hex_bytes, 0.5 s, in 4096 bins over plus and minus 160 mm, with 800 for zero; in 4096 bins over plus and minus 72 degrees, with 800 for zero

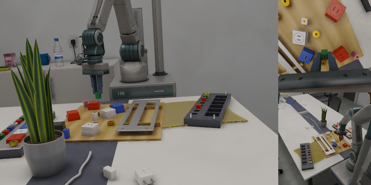R -194 253 1206, -1 100 0, -85 0 52, 17. Base. Camera 355, -2 22 98, 100 7 0

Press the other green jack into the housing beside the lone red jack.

6C92607FB8028007C1FFF800800800
